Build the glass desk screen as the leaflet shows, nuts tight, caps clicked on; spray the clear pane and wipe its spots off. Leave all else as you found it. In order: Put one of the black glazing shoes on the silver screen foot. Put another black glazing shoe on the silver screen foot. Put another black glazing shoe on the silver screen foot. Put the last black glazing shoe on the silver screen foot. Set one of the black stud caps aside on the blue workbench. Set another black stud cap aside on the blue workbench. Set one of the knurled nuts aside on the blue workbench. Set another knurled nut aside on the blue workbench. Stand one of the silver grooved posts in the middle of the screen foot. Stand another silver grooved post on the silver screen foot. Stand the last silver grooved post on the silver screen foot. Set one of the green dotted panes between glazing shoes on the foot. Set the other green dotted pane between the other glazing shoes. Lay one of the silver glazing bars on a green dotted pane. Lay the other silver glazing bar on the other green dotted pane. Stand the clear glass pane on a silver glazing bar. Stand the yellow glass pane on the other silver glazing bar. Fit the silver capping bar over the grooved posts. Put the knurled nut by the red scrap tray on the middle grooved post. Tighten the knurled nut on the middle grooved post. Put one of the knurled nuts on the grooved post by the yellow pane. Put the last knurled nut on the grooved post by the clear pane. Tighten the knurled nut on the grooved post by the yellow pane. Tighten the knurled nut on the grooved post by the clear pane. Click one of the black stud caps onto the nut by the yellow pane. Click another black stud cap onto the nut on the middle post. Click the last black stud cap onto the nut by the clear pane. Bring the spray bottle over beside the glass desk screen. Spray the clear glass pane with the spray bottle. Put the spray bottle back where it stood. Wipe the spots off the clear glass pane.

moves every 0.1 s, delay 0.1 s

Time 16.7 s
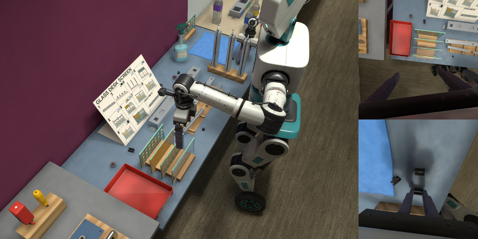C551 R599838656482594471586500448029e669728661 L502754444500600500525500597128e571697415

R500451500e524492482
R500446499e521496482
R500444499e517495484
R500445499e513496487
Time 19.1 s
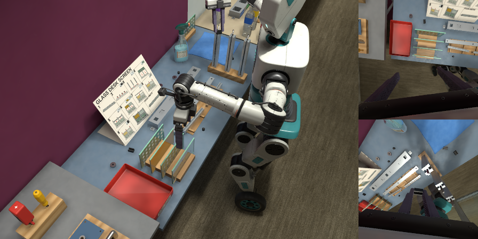C551 R548762623511594468596499529029e601737670 L502754444500600500525500597128e571697415

R458514474500481501500e456489482
R458514475499482501500e459483480
R459514475499482501500e461480476 Le500499500
R459515476500481502500e461479472
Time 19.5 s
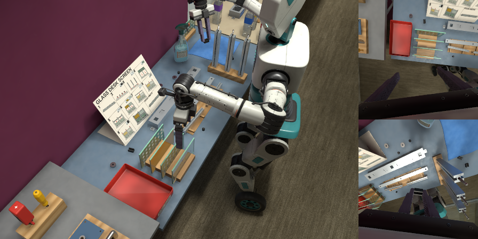C551 R530768612520594472583499555029e581730661 L502754444500600500525500597128e571696415

R458518476500481502500e462480467
R458521476500482501500e463488462
R460527477500483501500e463500458
R463534479499483502500e467510458
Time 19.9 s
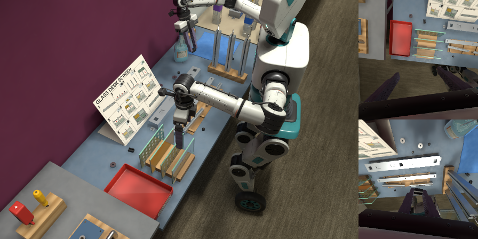C551 R513777602527594479565498576029e563725643 L502754444500600500525500597128e571697415

R469542483499486502500e474515462
R475548487500489501500
R483553491500493501500
R490556495500496501500
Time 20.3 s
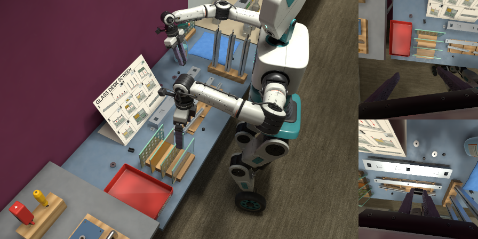C551 R502797595530594484550499586029e554733627 L502754444500600500525500597128e571697415

R495557499
R498556501499500501500
R499553501
R500547500
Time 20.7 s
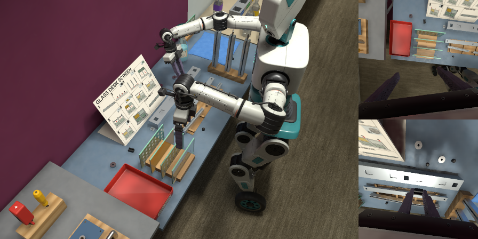C551 R501821595530594483549500587029e553745623 L502754444500600500525500597128e571697415

R500534500
R500521500
R499509500
hold
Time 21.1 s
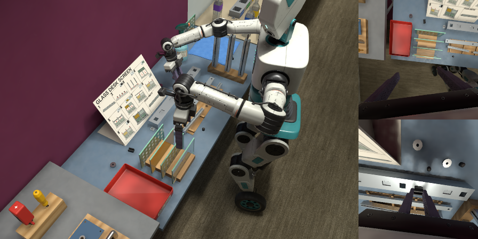C551 R501831595530594483549500587029e553750619 L502754444500600500525500597128e571697415

hold
hold
R500503501
R500506501
R500507500
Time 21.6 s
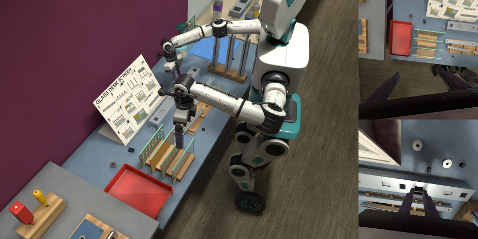C551 R501832595529594483549500587029e553751619 L502754444500600500525500597128e571697415

R500506500
R500505500
R500504500
hold
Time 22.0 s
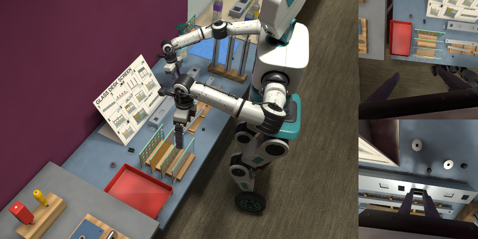C551 R501834595530594483549500587029e553752617 L502754444500600500525500597128e571697415

R500502500
hold
hold
R500500500
hold
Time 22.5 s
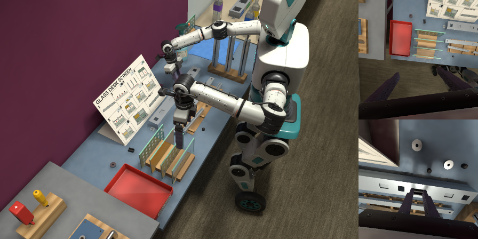C551 R501834595530594483549500587029e553752617 L502754444500600500525500597128e571697415

hold
hold
R500500500500500500511
hold
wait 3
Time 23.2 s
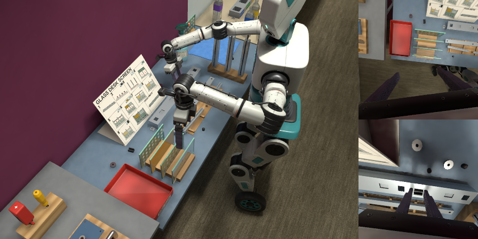C551 R501834595530594483549500587040e553752618 L502754444500600500525500597128e571697415

hold
R500498500
R500493500
R500483500
R500469500
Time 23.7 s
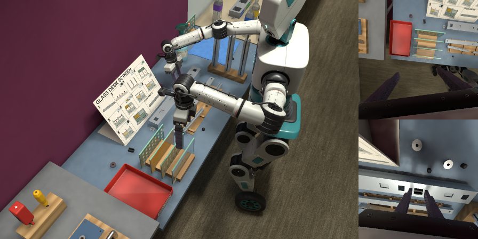C551 R501833595530594483549500587040e553752618 L502754444500600500525500597128e571697415

R501458503
R505454509501502500500
R511457518502504501500
R518466530502506502500
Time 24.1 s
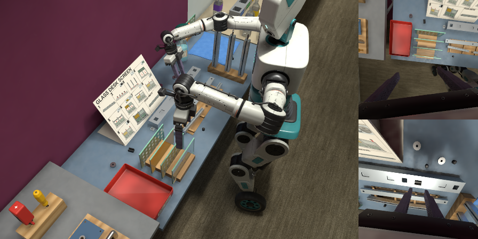C551 R502814598528595484551499586040e556741631 L502754444500600500525500597128e571697415

R524477539502508502514
R527487544503509502500
R527493545503510502500
R528496546503510502500
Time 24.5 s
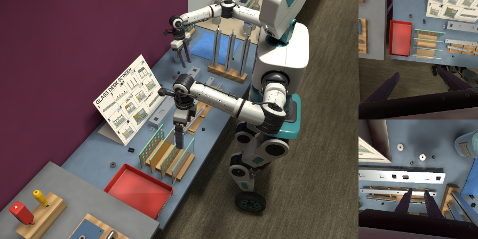C551 R512805615522596486561498579040e570737652 L502754444500600500525500597128e571697415

R529496545503510502500
R531496544503510502500
R534496542504510502500
R536496539504510502500
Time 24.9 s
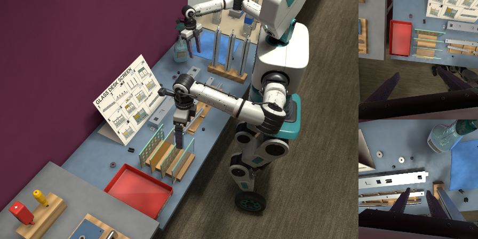C551 R526803634515598487573497569054e590735666 L502754444500600500525500597128e571697415

R538496537503510502500
R540496534503510502500
R543496532504509502500
R545496529504509502500
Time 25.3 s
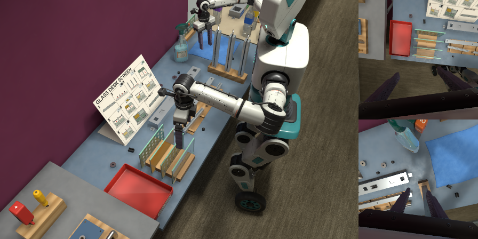C551 R540802648510599490581498558054e607734672 L502754444500600500525500597128e571697415

R546496526503510502500
R547498525503510502500
R547500524504510502500
R547505522504509502500
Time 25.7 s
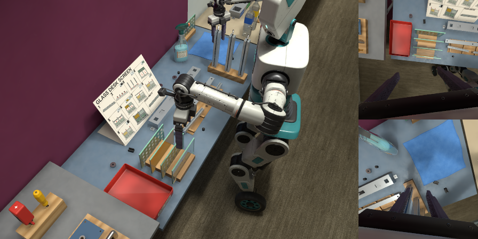C551 R563800662504600495590499543054e638733673 L502754444500600500525500597128e571697415

R545514521503509502500
R539526519502508501500e542501486 Le500500500
R530537515502506501500e528502489
R516546508e510500497
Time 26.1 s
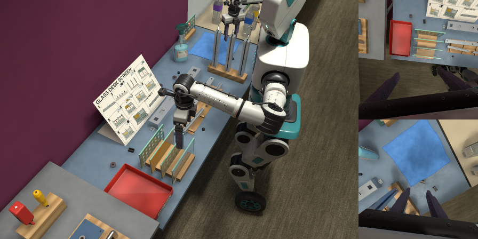C551 R581809670500600499595500532054e657733667 L502754444500600500525500597128e571697415

R507550503501501500500e495499503
R501548501e488500506
R501540500e487501506
R500527500e489501504
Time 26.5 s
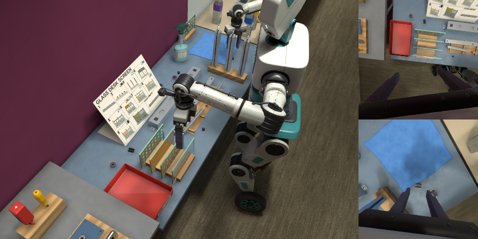C551 R584827672500600500595500530054e654733669 L502754444500600500525500597128e571697415

R500515500e493501502
R500506500e497501501
Re499501500
hold
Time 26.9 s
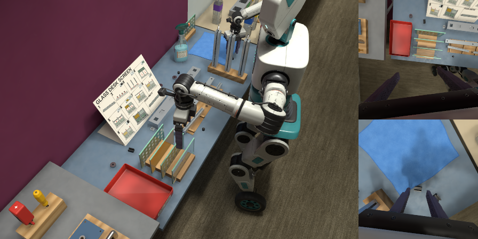C551 R585836672500600500595500530054e651733670 L502754444500600500525500597128e571697415

hold
R500504500500501500500
R500510500
R500517500500501500500
R501521501500502500500
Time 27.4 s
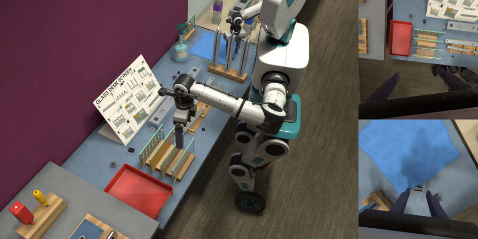C551 R584838672500600500596500529054e649734671 L502754444500600500525500597128e571697415

R501518501
R500512500
R500506499
R500502500
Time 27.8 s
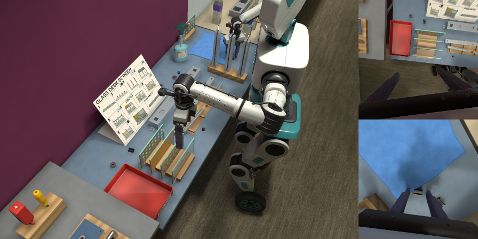C551 R584845672500600500596500527054e646735671 L502754444500600500525500597128e571697415

hold
R500500500500500500460
R500500500500500500460
R500500500500500500460
hold
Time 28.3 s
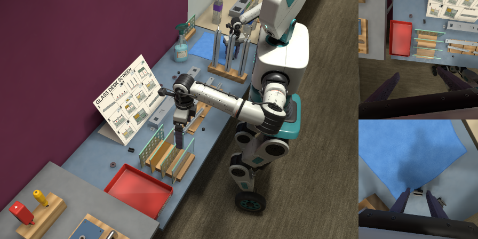C551 R585846672500600500596500527045e646735671 L502754444500600500525500597128e571697415

R500500500500500500466
hold
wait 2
R500493500
R500484500
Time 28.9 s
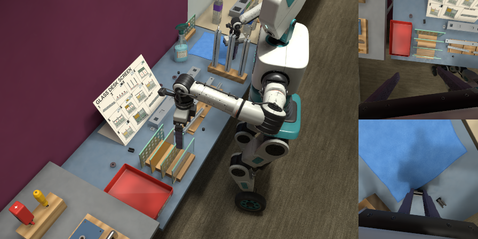C551 R585844672500600500596500527029e647734671 L502754444500600500525500597128e571697415

R500471500
R500459500
R500450500e521498493
R499446499e518501493
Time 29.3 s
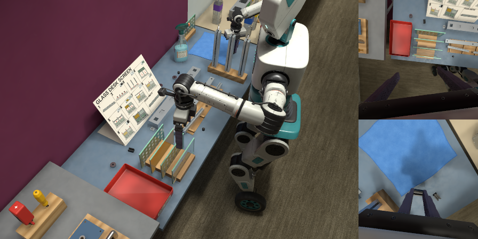C551 R585828672499600501596500527029e655733668 L502754444500600500525500597128e571697415

R497445498499499499500e511502495
R492447497
R481452494500497499500
R470458490500495500500
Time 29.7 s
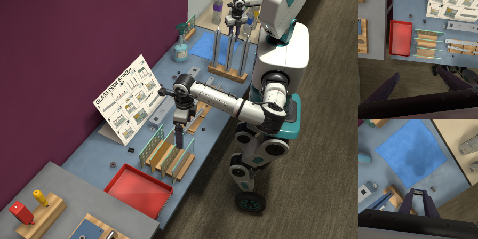C551 R580805670500600500596500530029e656733668 L502754444500600500525500597128e571697415

R459470486499494500500
R451482483500493500500
R448494482500493500500
R447502482500492500500
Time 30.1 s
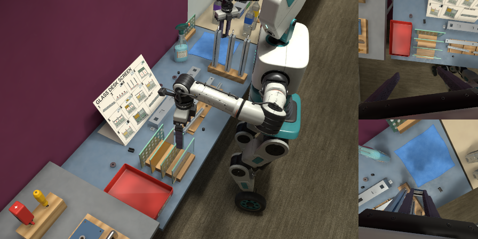C551 R563796665500600500593500538029e641733673 L502754444500600500525500597128e571697415

R448506482500492500500
R448508482500492501500e447499498
R449509480500492501500e448499494
R450509477501492501500e450501491
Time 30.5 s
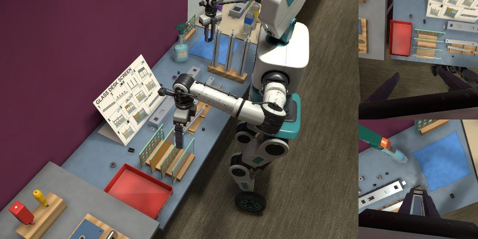C551 R541798657501600499587499548029e616733674 L502754444500600500525500597128e571697415

R452509473501492502500e451502487
R454509470500492502500
R457509466500491501500
R461510462500491501500
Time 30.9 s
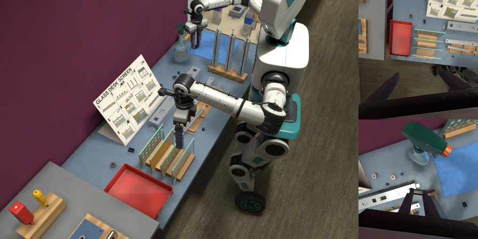C551 R518803642501600500580500560029e589734665 L502754444500600500525500597128e571697415

R464510459500492501500
R467510456500492501500
R472509453500491501500
R476509452500492501500
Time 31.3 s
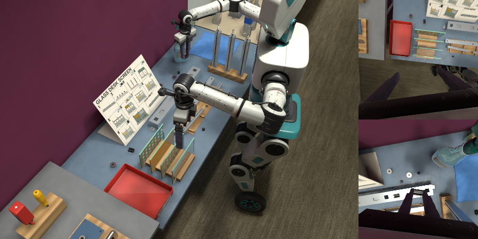C551 R503807623500600500571500570029e572736653 L502754444500600500525500597128e571697415

R479509450500492501500
R482509448500492501500
R484508448500492500500
R484508448500493500500
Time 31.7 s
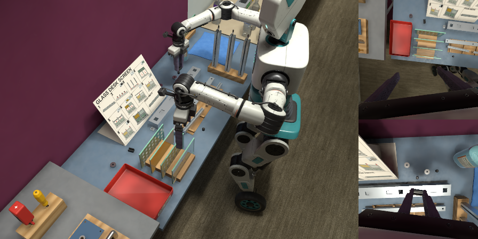C551 R496811604500600500563500577029e562738643 L502754444500600500525500597128e571697415

R485508447500493501500
R485509447500492501500
R486513449500492501500
R487520454500493501500
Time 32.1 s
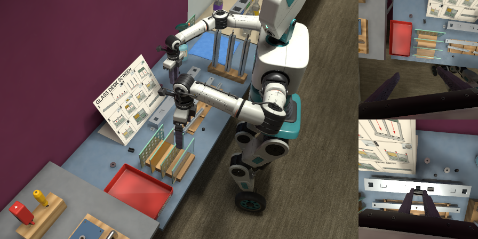C551 R489815580501600500554499584029e553740624 L502754444500600500525500597128e571697415

R491531469499496501500
R495538485499498501500
R497532496
R499520499
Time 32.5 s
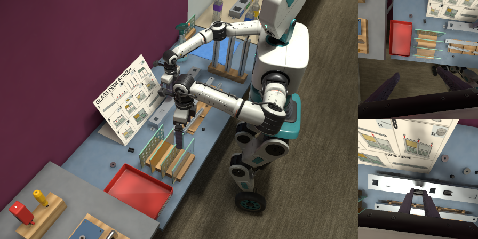C551 R486830569500600500549500587029e550749607 L502754444500600500525500597128e571697415

R500509500
hold
hold
R500503501
R500506501501500499500
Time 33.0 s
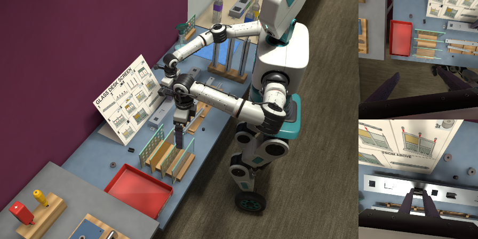C551 R486832569499600500549500587029e550750606 L502754444500600500525500597128e571697415

R500507501
R500506500
R500505501
R500504500
